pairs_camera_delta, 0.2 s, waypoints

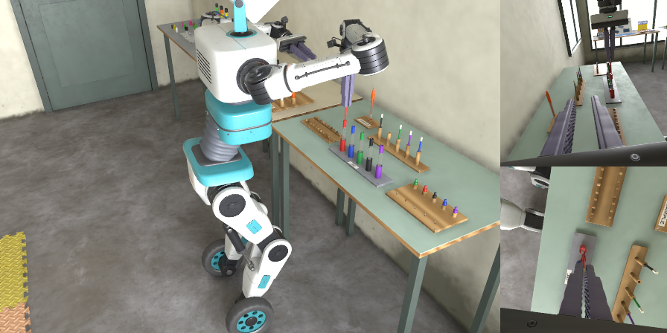R 341 -227 1601, 5 84 54, 87 -30 38, 5. L 253 -454 1894, 52 63 -58, -85 31 -42, 26. Base. Camera 890, -4 -84 -54

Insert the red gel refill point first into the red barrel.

R: position x=+1 y=+26 z=+16 rotation rx=+0.1 ry=+0.0 rz=+0.0 grip=+1 | L: position x=+0 y=+0 z=+0 | base forward=+0 left=+0 turn_left=+0.0
